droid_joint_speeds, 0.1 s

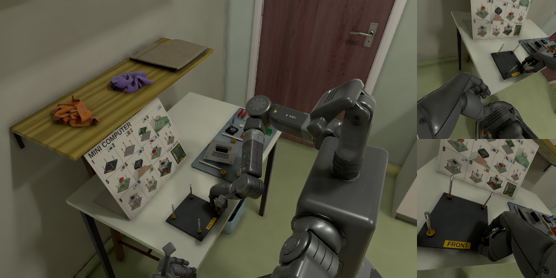R joints 90 17 -114 124 38 -96 140, 388 -28 27, 10 13 -99, 92 -39 4, 13, tips 15 26 124, 15 64 125, 6 43 73, -10 40 64, -22 39 59. L joints 37 88 -51 118 118 -47 22, 332 255 95, -42 -66 -62, -90 23 37, 20, tips 15 -29 124, 21 -64 125, 4 -64 125, -12 -65 122, -27 -67 109. Torso joints 249. Base. Camera 43 653 990, 37 -67 -64, -87 -49 0

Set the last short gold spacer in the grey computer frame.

[0.02, 0.00, 0.02, 0.02, 0.03, -0.02, 0.00, 0.87, 0.000, 0.000, 0.000, 0.000, 0.000, 0.000, 0.000, 0.000, 0.000, 0.000, 0.000, 0.000, -0.002, 0.000, 0.010, 0.00, 0.00, 0.00, 0.00, 0.00, 0.00, 0.00, 0.80, 0.000, 0.000, 0.000, 0.000, 0.000, 0.000, 0.000, 0.000, 0.000, 0.000, 0.000, 0.000, 0.000, 0.000, 0.000, -0.001, 0.000, 0.000, 0.00]
